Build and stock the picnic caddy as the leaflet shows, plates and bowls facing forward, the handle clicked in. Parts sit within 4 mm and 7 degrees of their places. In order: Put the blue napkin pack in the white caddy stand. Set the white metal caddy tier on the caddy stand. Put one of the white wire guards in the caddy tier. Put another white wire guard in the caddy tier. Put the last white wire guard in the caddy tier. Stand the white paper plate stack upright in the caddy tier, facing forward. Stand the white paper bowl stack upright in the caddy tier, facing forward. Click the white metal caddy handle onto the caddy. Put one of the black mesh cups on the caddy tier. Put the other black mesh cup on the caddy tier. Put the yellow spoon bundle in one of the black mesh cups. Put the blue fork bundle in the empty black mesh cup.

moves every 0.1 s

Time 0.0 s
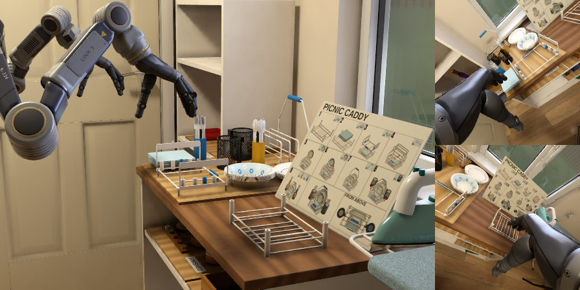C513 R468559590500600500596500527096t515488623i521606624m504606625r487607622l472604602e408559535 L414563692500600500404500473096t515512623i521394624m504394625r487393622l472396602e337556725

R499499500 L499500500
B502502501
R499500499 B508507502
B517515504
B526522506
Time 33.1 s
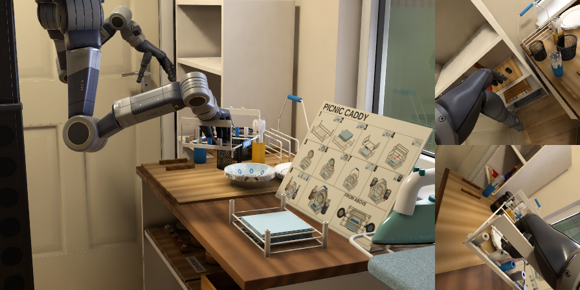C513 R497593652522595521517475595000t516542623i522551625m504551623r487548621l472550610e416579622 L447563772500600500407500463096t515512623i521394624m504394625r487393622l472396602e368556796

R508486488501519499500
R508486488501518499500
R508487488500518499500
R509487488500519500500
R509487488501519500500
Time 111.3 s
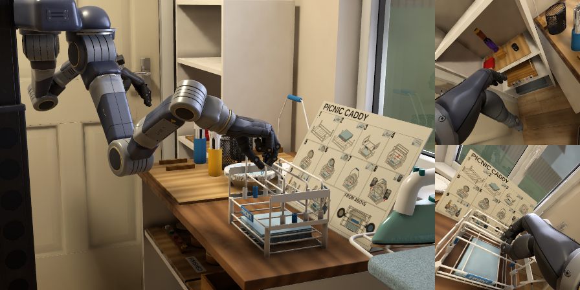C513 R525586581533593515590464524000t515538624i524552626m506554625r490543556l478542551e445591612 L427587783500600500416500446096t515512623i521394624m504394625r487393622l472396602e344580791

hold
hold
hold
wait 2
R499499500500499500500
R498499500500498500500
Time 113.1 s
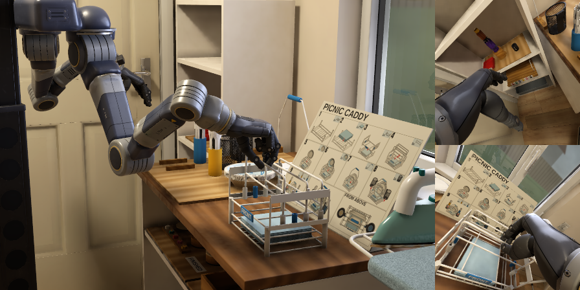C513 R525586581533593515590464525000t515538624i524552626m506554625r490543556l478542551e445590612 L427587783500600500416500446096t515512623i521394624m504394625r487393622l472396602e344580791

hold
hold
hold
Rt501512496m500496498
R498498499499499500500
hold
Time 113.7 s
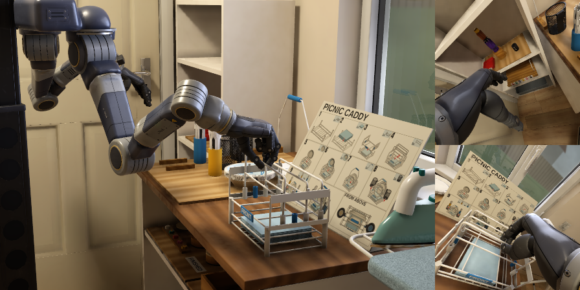C513 R525586580532593516590465525000t514538624i524552626m506554625r490543556l478542551e446590611 L427587783500600500416500446096t515512623i521394624m504394625r487393622l472396602e344580791

hold
R499500501500500499500
hold
R499500502499500499500
hold
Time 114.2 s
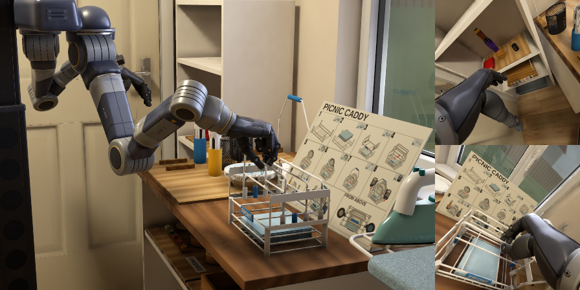C513 R525586581533593516590464525000t514538624i524552626m506554625r490543556l478542551e445590612 L427587783500600500416500446096t515512623i521394624m504394625r487393622l472396602e344580791

R498500501499501500500
hold
hold
hold
R500498499501500500500
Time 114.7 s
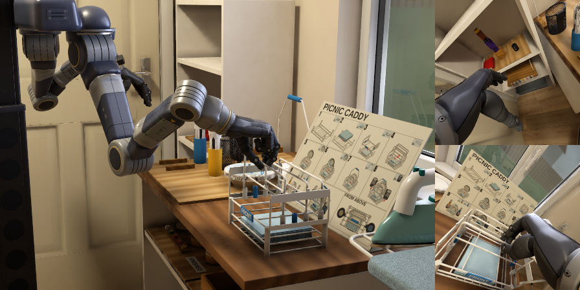C513 R524586581533593515590464525000t514538624i524552626m506554625r490543556l478542551e445591612 L427587783500600500416500446096t515512623i521394624m504394625r487393622l472396602e344580791

R500497498502500501500
Rt503511497
hold
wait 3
R499499500
R500500501499501499500
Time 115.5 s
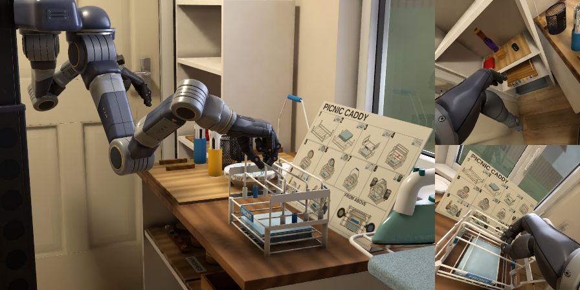C513 R525586580532593516590465524000t515538624i524552626m506554625r490543556l478542551e446590611 L427587783500600500416500446096t515512623i521394624m504394625r487393622l472396602e344580791

hold
hold
hold
R498500501499501500500
hold
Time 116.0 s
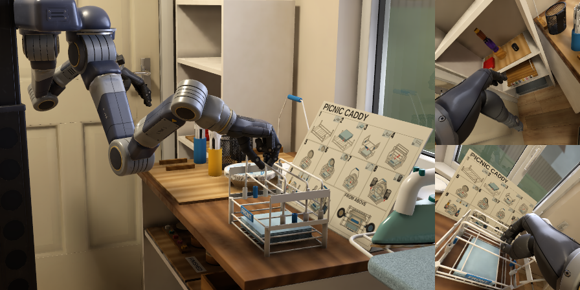C513 R525586581533593515590464524000t515538624i524552626m506554625r490543556l478542551e445591612 L427587783500600500416500446096t515512623i521394624m504394625r487393622l472396602e344580791

R499500502499500499500
hold
hold
hold
R499498499501500501500
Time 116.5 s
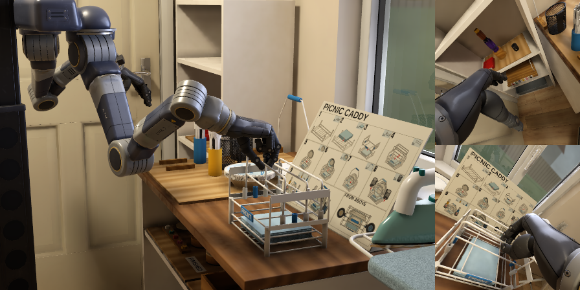C513 R525586581534593513590464524000t515538624i524552626m506554625r490543556l478542551e445591613 L427587783500600500416500446096t515512623i521394624m504394625r487393622l472396602e344580791

R499497498502500501500
hold
hold
hold
hold
R498499500500499500500
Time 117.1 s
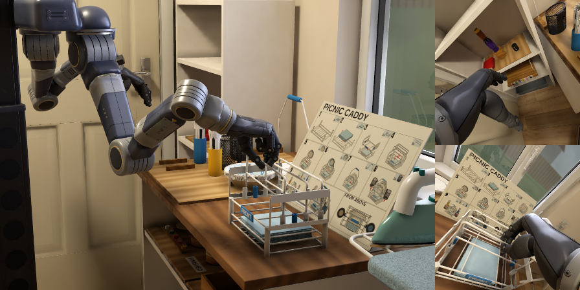C513 R525586581533593515591464523000t515538624i524552626m506554625r490543556l478542551e445590612 L427587783500600500416500446096t515512623i521394624m504394625r487393622l472396602e344580791

hold
hold
hold
R499500499
R498501499
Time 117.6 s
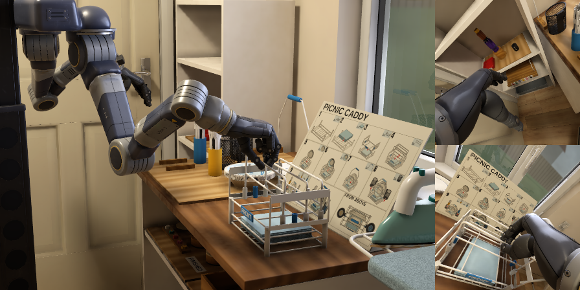C513 R525586580533593515590465524000t515538624i524552626m506554625r490543556l478542551e445590612 L427587783500600500416500446096t515512623i521394624m504394625r487393622l472396602e344580791

R498502500
R498502500
hold
hold
hold
R498503502498500499500
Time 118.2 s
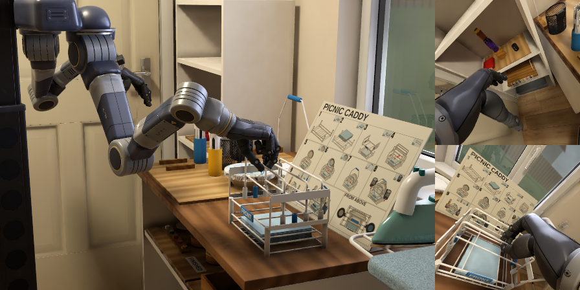C513 R525587580533593515590464524000t515538624i524552626m506554625r490543556l478542551e445591612 L427587783500600500416500446096t515512623i521394624m504394625r487393622l472396602e344580791

R498506504497500498500
R498508503
R499507501499500499500t502512496
R499504500499500500500
hold
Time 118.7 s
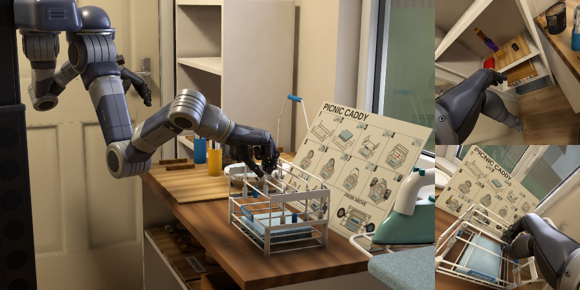C513 R524591581534593512590464525000t515538624i524552626m506554625r490543556l478542551e443593615 L427587783500600500416500446096t515512623i521394624m504394625r487393622l472396602e344580791

hold
Rt501509497i499495498m500497499
Rt500503499i500498499m500499499
Rt500499500i500501500m500501500
Rt500498500i500502500m500502500
Rt500497500i500503500m500503500
R499500500t500496500i499504500m500504500
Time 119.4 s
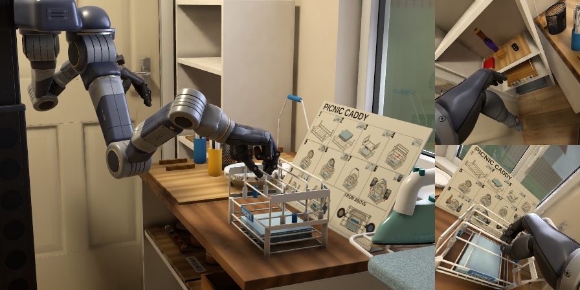C513 R524591581534593512590464525005t515535624i524555626m507556625r490543556l478542551e443593615 L427587783500600500416500446096t515512623i521394624m504394625r487393622l472396602e344580791

Rt500495500i499509500m500506500r500498504l500499504
Rt500497500i500507500l500499503
Rr500498507l501498505
Rr500500504l500500503
Rm500501500r500500504l500500503
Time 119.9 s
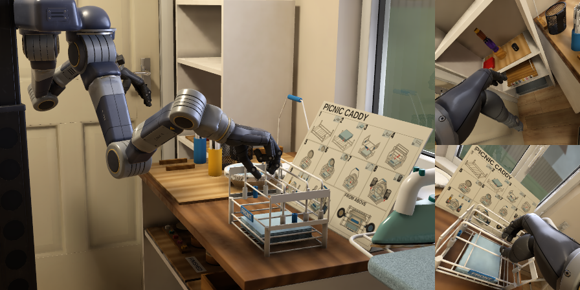C513 R525591581534593512590464525016t515531624i524563626m507562625r490541562l478540556e443593615 L427587783500600500416500446096t515512623i521394624m504394625r487393622l472396602e344580791

Rl500500502
Rr500500502
Rr500500502l501500501
Rl501500501
R498497500t500497500i500503500m500503500r500499501
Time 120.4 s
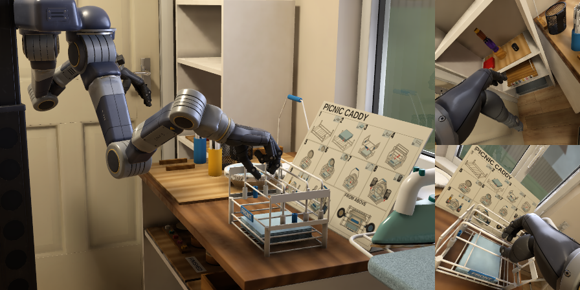C513 R524591581534593512590464525017t515531624i524563626m507563625r490541565l479540558e443593615 L427587783500600500416500446096t515512623i521394624m504394625r487393622l472396602e344580791

R495490499l500499501
R494482500e499497493
R498476513
R503474529
R510478546
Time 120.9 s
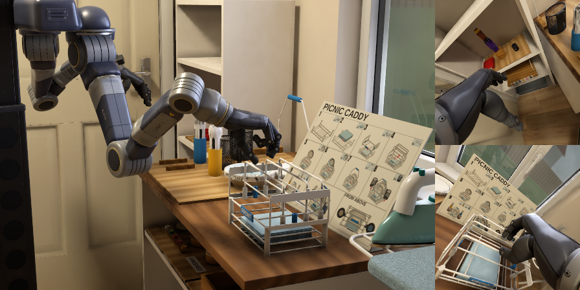C513 R524582587534593512590464525023t514528625i524566626m507566625r490540566l478539559e444592614 L426587783500600500416500446096t515512623i521394624m504394625r487393622l472396602e344580791

R515485557
R516493562
R515499563
R513505563
R512509563
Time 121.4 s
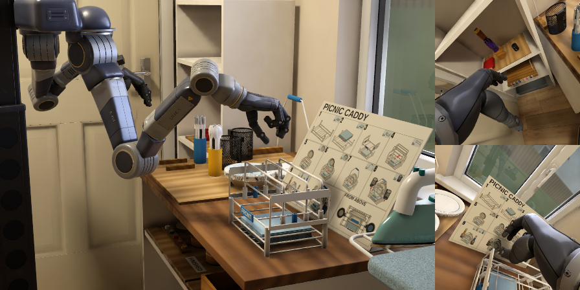C513 R534579620534593512590464525023t514528625i524566626m507566625r490540566l478539559e446597625 L427587783500600500416500446096t515512623i521394624m504394625r487393622l472396602e344580791

R510514562
R509516560500498500500
R507515551500489500500
R506513540499480501500
R505511529499475502500
